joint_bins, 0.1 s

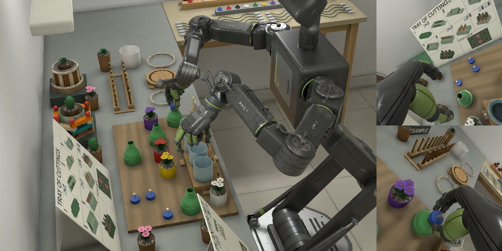R joints 86 41 -93 113 -117 116 -37, 444 -239 104, 1 0 -100, 25 -97 0, 23, tips 14 27 124, 24 64 125, 6 65 125, -10 43 56, -22 42 50. L joints 96 54 -73 121 67 -100 75, 460 224 264, 0 0 -100, -97 -25 -1, 76, tips 15 -1 124, 24 -92 126, 7 -92 125, -10 -40 66, -22 -39 59. Torso joints 384. Base. Camera 707 1524 1301, -14 -80 -59, -98 20 -4

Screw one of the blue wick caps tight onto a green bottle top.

132 128 127 129 132 128 128 22 128 128 128 128 128 128 128 128 128 128 128 128 128 128 128 129 124 128 127 128 122 138 229 128 129 128 128 127 128 128 126 128 128 128 128 128 128 128 129 128 128 128
